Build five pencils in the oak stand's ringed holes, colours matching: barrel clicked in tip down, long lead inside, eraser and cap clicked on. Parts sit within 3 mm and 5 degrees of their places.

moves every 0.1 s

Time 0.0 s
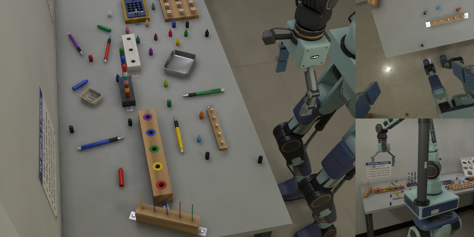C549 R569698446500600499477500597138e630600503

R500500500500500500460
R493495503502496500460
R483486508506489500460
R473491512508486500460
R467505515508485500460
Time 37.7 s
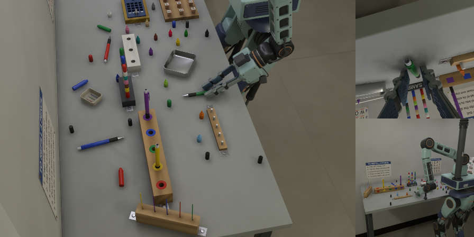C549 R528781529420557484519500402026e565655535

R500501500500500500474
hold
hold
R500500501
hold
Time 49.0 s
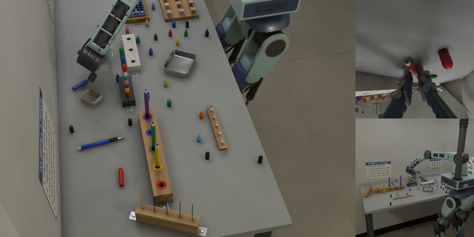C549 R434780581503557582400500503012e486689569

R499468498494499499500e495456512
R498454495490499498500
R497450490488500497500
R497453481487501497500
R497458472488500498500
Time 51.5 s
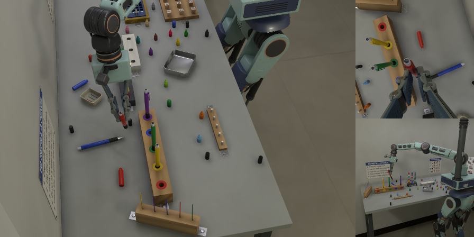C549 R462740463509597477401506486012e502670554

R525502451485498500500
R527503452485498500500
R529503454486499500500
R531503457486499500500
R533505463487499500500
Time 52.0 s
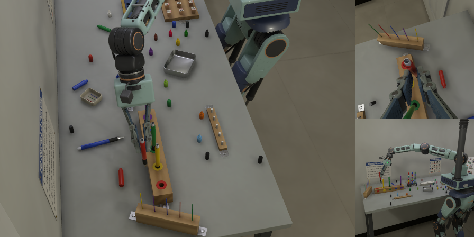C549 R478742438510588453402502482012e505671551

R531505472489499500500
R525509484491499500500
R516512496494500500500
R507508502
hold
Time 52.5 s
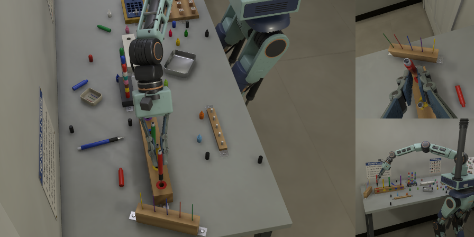C549 R488746432510582444402500482012e504667553

hold
hold
R500506501
R500512500501499500500
R500514500
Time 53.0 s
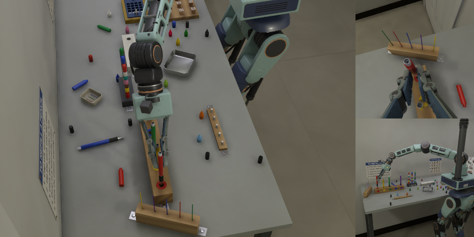C549 R488749432511583445402500481012e504668553

R500514500
R500513500
R500513500
R501515500
R501516500
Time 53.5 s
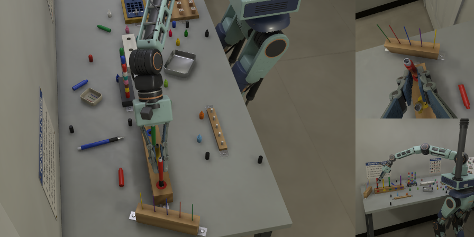C549 R488754432511582444402500481012e504672552

R502517499
hold
hold
R500506501
R500502500502500500513
R500501500
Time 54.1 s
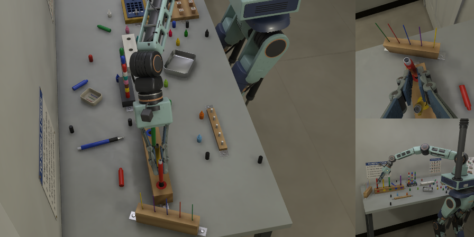C549 R487756432511582444402500481015e504673551

R500499500
hold
hold
hold
R498488508
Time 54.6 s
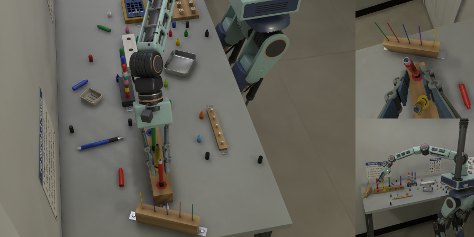C549 R488756432511583445402500481025e504673551

R497476515500498501500
R495462516501493505500
R495457512504489508500
R492456514505487509500
R489457519504485509500
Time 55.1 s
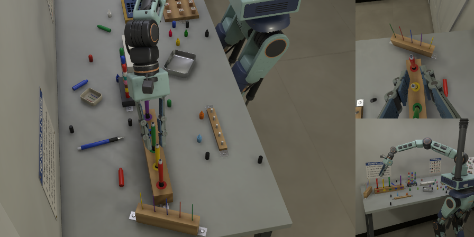C549 R484734441509587451407489464025e503658557

R483464526504485509500
R480471531505486508500
R478479535505486508500
R475486538504485507500e487489523
R474493539504485507500e485493523
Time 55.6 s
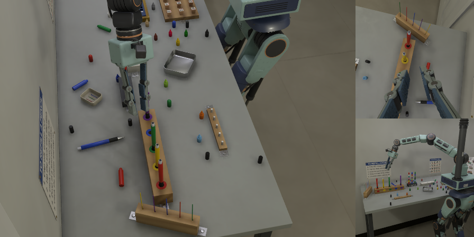C549 R472722460507591460423480439025e499648568

R475498536504487506500
R487499521503492503500
hold
hold
R500501499
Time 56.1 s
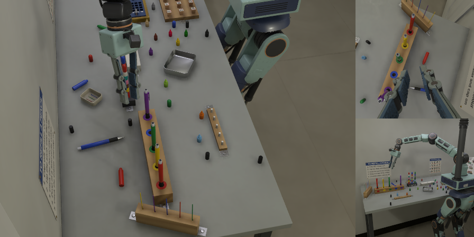C549 R467721467507593464430479431025e496647573

hold
B500503500
B500507500
B501512500
B501517500
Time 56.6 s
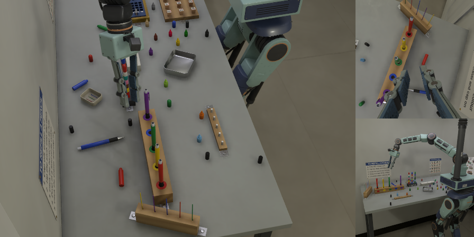C549 R468721464507593464430479432025e496647570

B501522500
B502526500
B502529500
B502531500
B502533499
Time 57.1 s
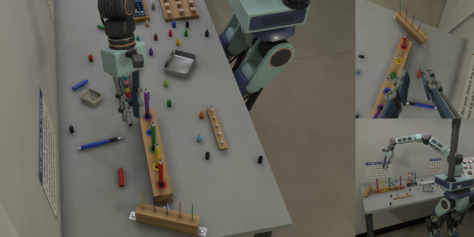C549 R471721448507593464430479432025e499647556

B502536499
B502536500
B502537500
B502536500
B502534500
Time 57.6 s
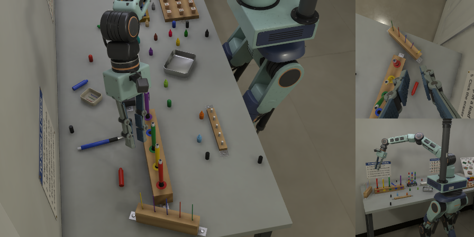C549 R474721429507593464430479432025e502647537

B502532500
B502529500
B502526500
B501522500
B501518500
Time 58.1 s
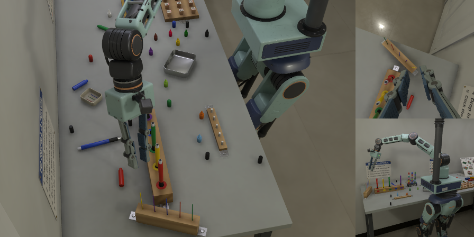C549 R477722414507593464430479432025e505647521

B501513500
B501509500
hold
hold
hold
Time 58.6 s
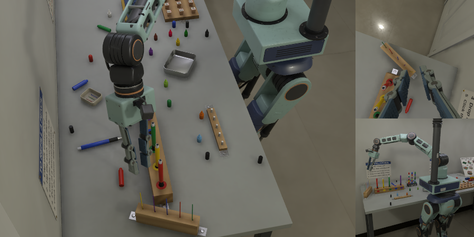C549 R477721411507593464430479432025e506647517

R489498516502493503500
R478497532504487506500
R472503541504484506500
R472512542505483506500
R472519542505483506500
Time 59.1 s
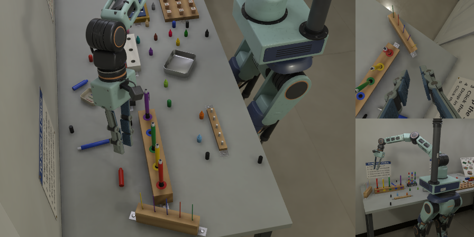C549 R465724430506596472453478415025e501646526

R472521542505483506500
R472523540506484505500
R474525539506484505500
R474528539506483505500
R475528538505483504500
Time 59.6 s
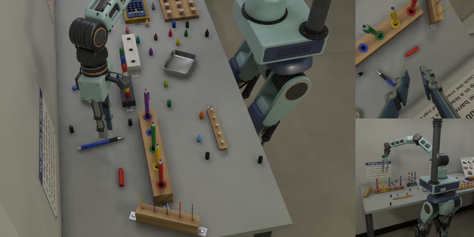C549 R450738452504599483484484403025e495650535

R475532537506482504500
R476534534506482504500e488520510
R479537531506483503500
R481540528506484503500
R485541522505484503500
